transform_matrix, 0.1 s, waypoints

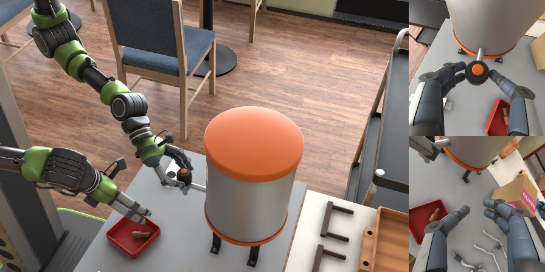R 490 -154 200, 72 12 -68, 60 -58 54, 24, tips 0 -21 146, 12 19 146, -12 20 147. L 533 20 162, 71 7 -70, 9 -100 0, 41, tips 0 30 146, 12 -28 147, -12 -28 146. Camera 830 -702 1068, -22 68 -70, 95 31 0
right matrix: 0.333 0.604 0.724 0.490 0.804 -0.583 0.116 -0.154 0.492 0.544 -0.680 0.200; gripper: 0.024; thumb: 0.000 -0.021 0.146; index: 0.012 0.019 0.146; middle: -0.012 0.020 0.147
left matrix: 0.695 0.095 0.713 0.533 0.067 -0.995 0.068 0.020 0.716 0.001 -0.698 0.162; gripper: 0.041; thumb: 0.000 0.030 0.146; index: 0.012 -0.028 0.147; middle: -0.012 -0.028 0.146

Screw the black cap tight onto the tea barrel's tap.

right matrix: 0.325 0.612 0.721 0.489 0.808 -0.575 0.124 -0.154 0.491 0.542 -0.682 0.201
left matrix: 0.694 0.095 0.713 0.560 0.067 -0.995 0.068 0.027 0.717 0.001 -0.698 0.160; gripper: 0.040; thumb: 0.000 0.029 0.146; index: 0.012 -0.027 0.147
